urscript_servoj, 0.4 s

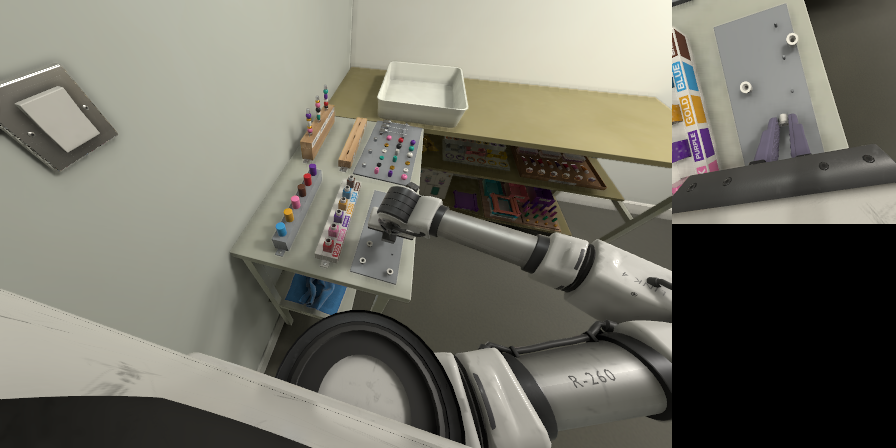R joints 74 101 -96 142 -113 71 78, 636 -26 30, 43 -3 -90, -7 -100 0, 14. Torso joints 540. Camera 242 20 544, 59 16 -79, 27 -96 0
servoj([1.2887, 1.7665, -1.6675, 2.4784, -1.9704, 1.2435, 1.3658])
rq_move(222)
set_torso([0.540])

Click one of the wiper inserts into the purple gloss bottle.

servoj([1.1447, 1.7709, -1.6134, 2.1219, -1.3774, 1.4406, 1.2842])
rq_move(234)
